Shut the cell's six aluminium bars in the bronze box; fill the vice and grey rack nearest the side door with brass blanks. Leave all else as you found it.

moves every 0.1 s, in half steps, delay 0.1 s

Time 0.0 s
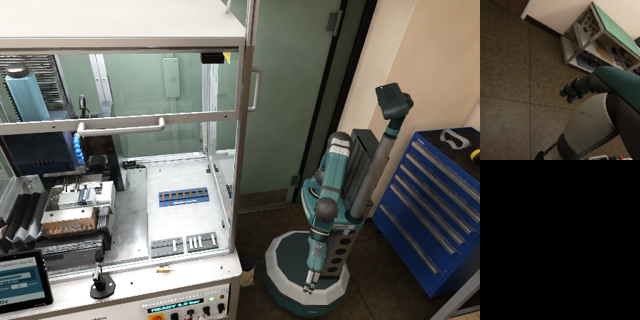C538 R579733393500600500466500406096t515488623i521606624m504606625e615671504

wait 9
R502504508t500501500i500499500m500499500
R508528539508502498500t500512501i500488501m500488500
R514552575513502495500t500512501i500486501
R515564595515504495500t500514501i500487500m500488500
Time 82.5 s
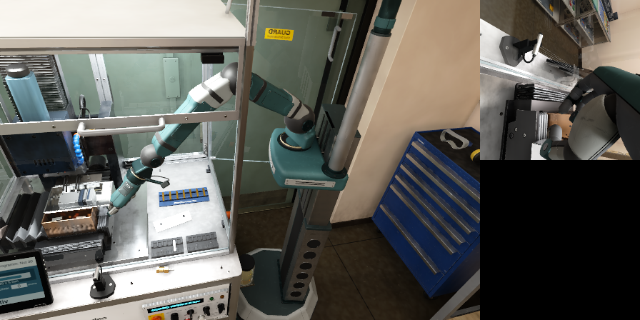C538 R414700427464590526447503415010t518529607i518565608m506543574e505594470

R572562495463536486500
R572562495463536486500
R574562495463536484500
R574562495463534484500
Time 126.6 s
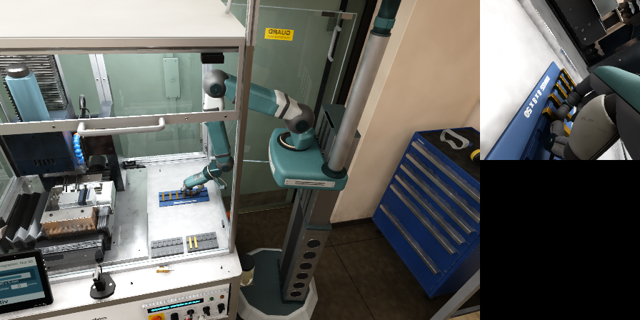C538 R461745495476596515405480474000t517535606i519554608m507544568e488612497

R509466468492500500500m500500497
R517460435482498501500
R526470407476496499500m500500497
R529486389470496495500
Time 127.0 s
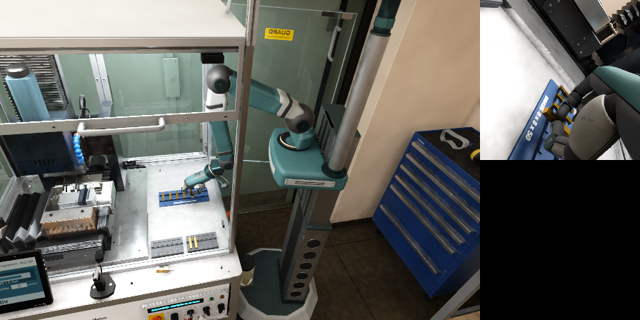C538 R463738485476597506406478475000t517535606i519554608m507544565e491606493

R531494381468496493500
R531494381468494493500
R533494378470494491500
R533494376470494489500
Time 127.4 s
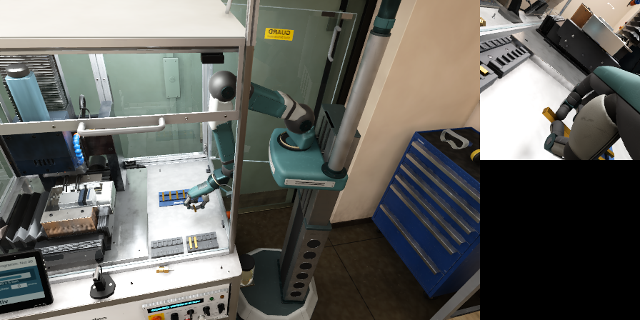C538 R470736461480597484405477477000t517535606i519554608m507544563e495604477

R533494376469496487500
R531500383471496485500
R524518409477498489500
R517534441486498493500
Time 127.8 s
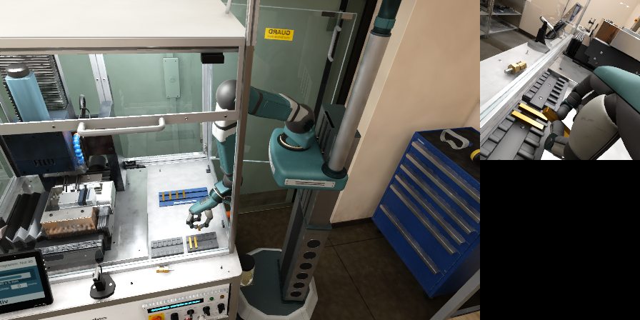C538 R477736435490593464404482479000t517535606i519554608m507544563e502605462

R509526472
R504510490
hold
hold
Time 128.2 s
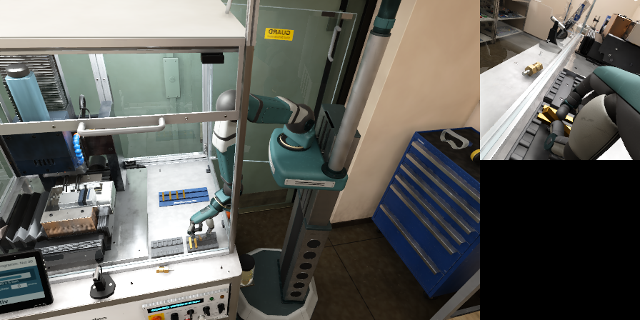C538 R478740430493591460404483479000t517535606i519554608m507544563e503610456

R500508500
R500514500498500500500
R500516498
R502516498
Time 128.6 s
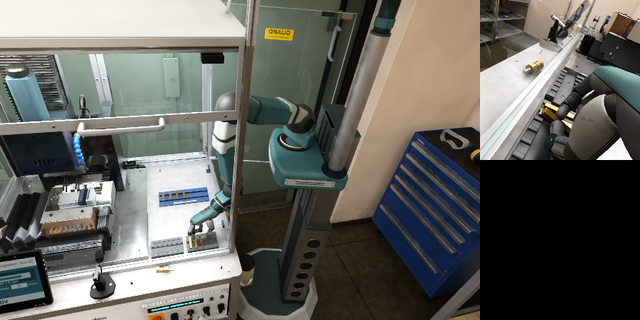C538 R478742430492591459404483479000t517535606i519554608m507544563e502612455

R500516498
R498514498
R498510496
R500508498498500498500
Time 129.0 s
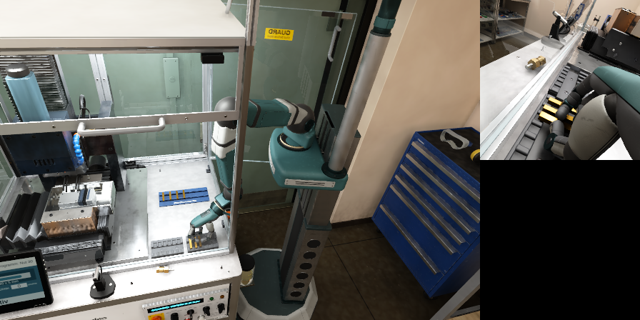C538 R478745429493591459404483479000t518535606i519554608m507544563e501615454

hold
hold
R500504498t500506497i501496498m500501500
R500502498t500502499i500499499
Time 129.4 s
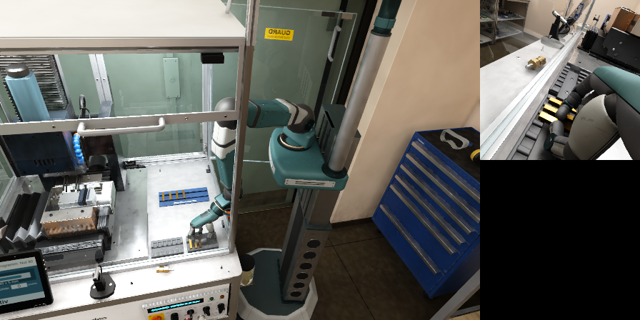C538 R478745429493591458404483480000t518535606i519554608m507544563e501616454

R500496498t500499500i500501500m500499500
R498488504502500500500t500496501i499503500m500499500
R491466524506500504500t500494501i499505500
R482450553512502507500t500495500i499510500m500500505
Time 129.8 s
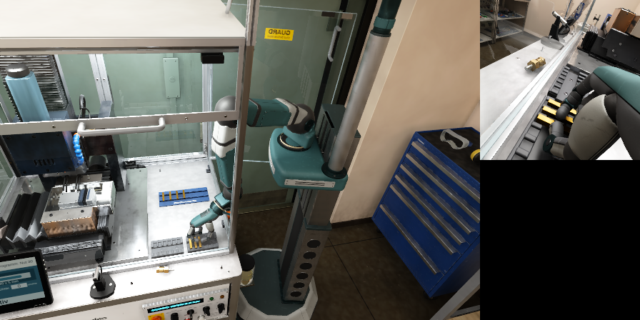C538 R478744429493591459404483479001t518534606i519555607m507544563e501615455

R470462587518504509500m500499507
R461484612524506511500m500499507
R455494624528506511500m500500506
R453496626530506511500
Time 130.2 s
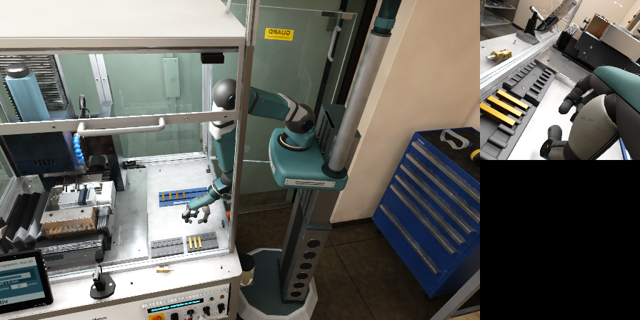C538 R471737449485595474404479480010t518529606i518565607m507543570e499606466

R454496628532506509500m499501503
R454498628532506507500
R452498628532506505500
R455502624530506503500
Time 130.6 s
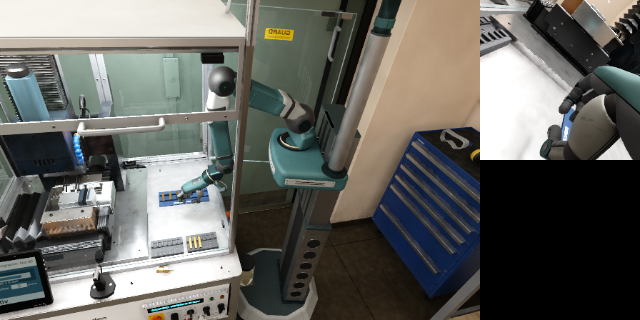C538 R461736476478598497405478479011t518529606i518565608m506543574e494603484

R468524595522504501500
R481544561514502501500
R489536528
hold
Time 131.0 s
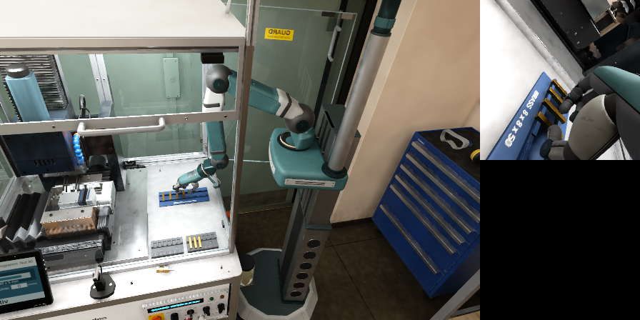C538 R455742493477597511404480478011t518529606i518565608m506543574e490607496

hold
R502500504500500500500
R500500502
hold
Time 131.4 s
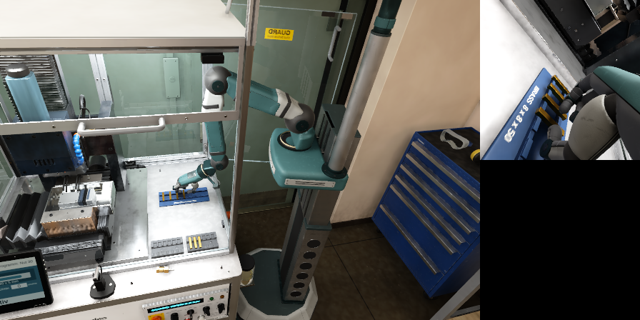C538 R455743494477597512404480478011t518529606i518565608m506543574e489609497

R500506498t500505500i500495500
R496514496502498500500
R494518496i501495500
R496512498t500502500i501495500
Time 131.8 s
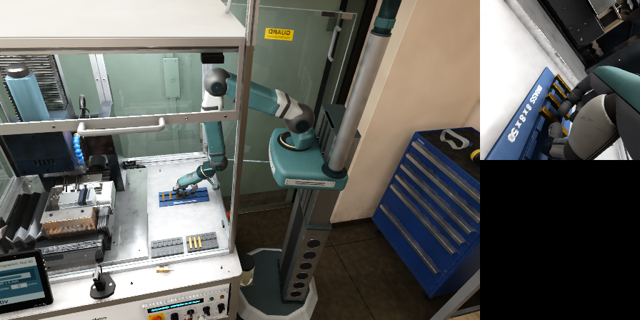C538 R454745493477597512405480477005t518533606i518561608m506543574e488610497

R500506500i501495500
Rt500498500i500495500
Rt500496500i500495500
Ri500495500
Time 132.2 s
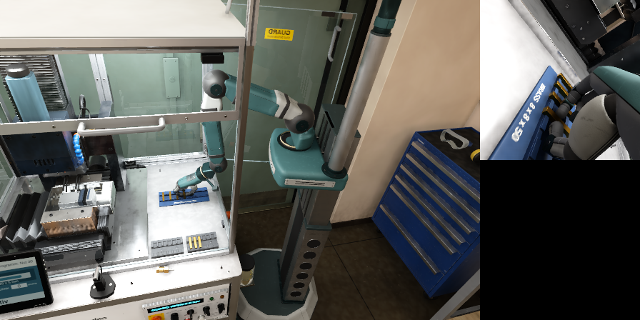C538 R454746493477597512405480477002t518533606i519556608m506543574e488612497

Rt500502499i500499499
Rt500505498i500498497m500500498
Rt500508497i501496496m500500497
Ri501495497
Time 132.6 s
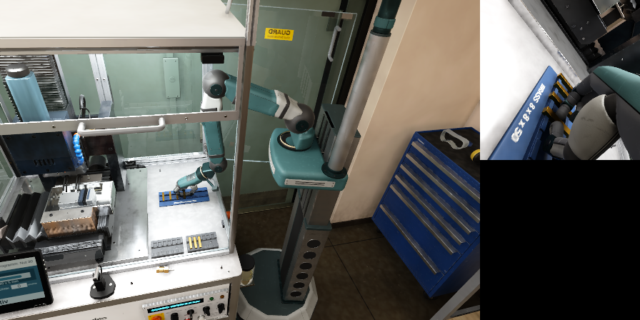C538 R454746493477597512405480477000t518533606i519554607m506543573e488612497

R500498500t500506498i501494497m500500497
R500494500t501506498m500500497
R500488500t501507497i501493497m500500497
R500482500m500500497
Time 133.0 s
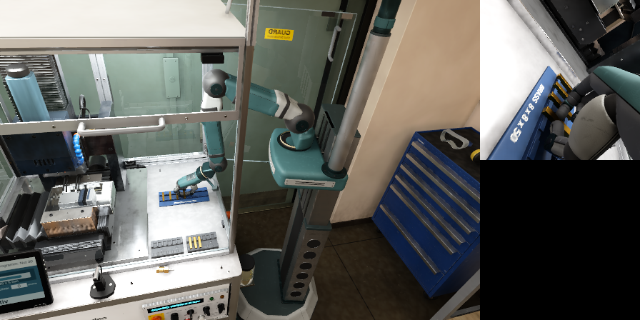C538 R454745493477597512405480477000t518535606i519554607m506544569e488611497

R507472482496500500500
R522462453488498501500m500500497
R537464422480498499500
R548478400474498497500m500500497
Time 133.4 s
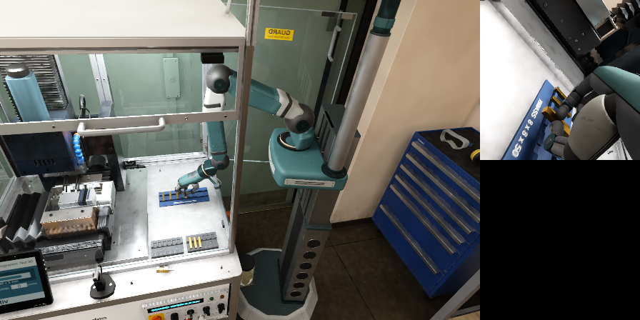C538 R457739487477597506405479478000t518535606i519554608m506544566e491606494

R551490390470496495500
R551496388470496495500
R553496384470494493500m500501499
R555494382470494491500
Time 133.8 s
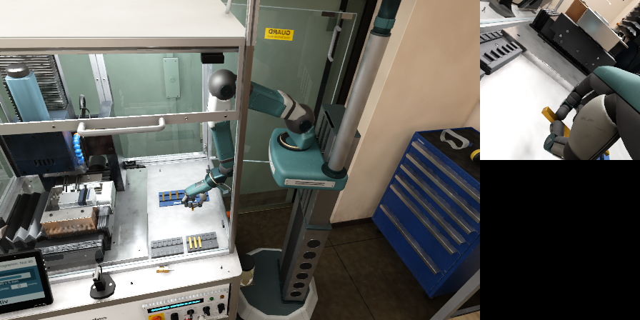C538 R468736463480597485405478480000t518535606i519554608m506544563e494604479

R555494381470494489500
R553496382471492487500
R546508398475494487500
R533528428482496491500
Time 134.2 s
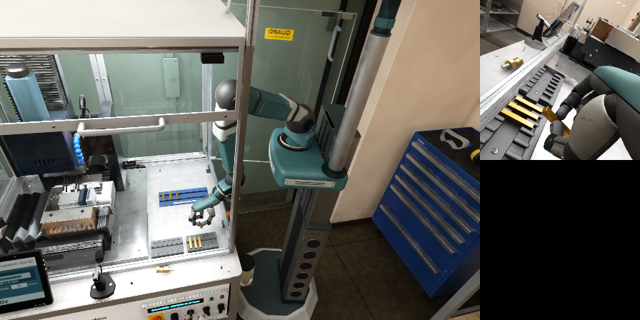C538 R479735439489593465404481479000t518535606i519554608m506545563e501605463

R520534457490498494500
R509518482496498498500
hold
hold
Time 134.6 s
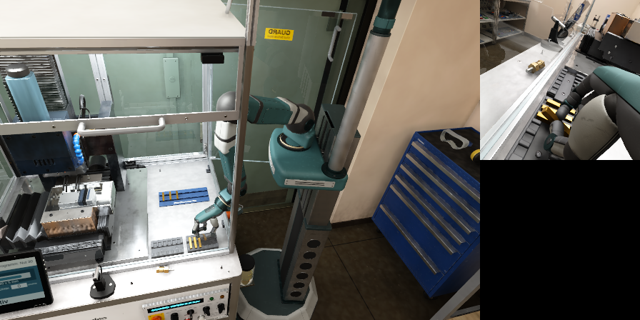C538 R482740431493591459404483479000t518535606i519554608m506545563e503611455

hold
R500508498
R500516498498500500500
R502518498
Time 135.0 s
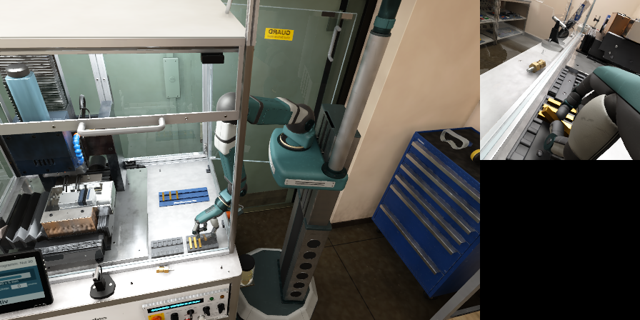C538 R483741431493591458404483479000t518535606i519554608m506545563e503612455

R500516498
R498514496
R498512496
R500510498
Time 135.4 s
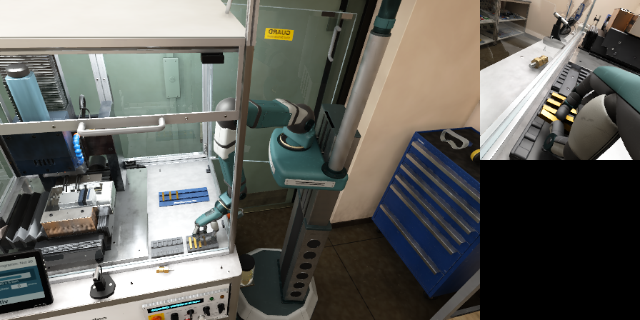C538 R483745430493590458404483479000t518535606i519554608m506545563e502616453

R500508498
hold
hold
hold
Rt500504498i501497498
